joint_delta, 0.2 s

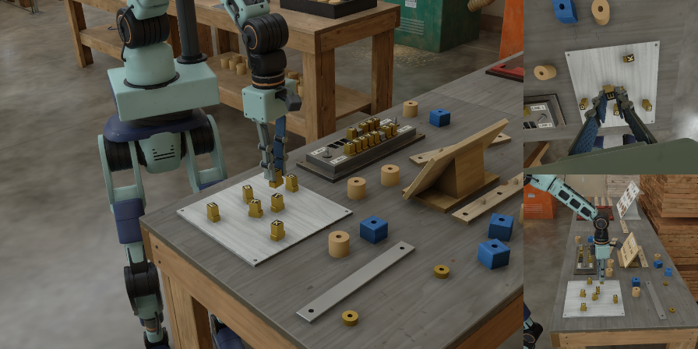R joints -18 38 -1 89 0 53 -13, 557 163 114, 1 0 -100, 50 -86 0, 19. Torso joints 399. Base. Camera 1637 -174 704, -85 24 -47, 31 95 -7

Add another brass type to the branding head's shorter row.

R469473542549468482426492 B500500500
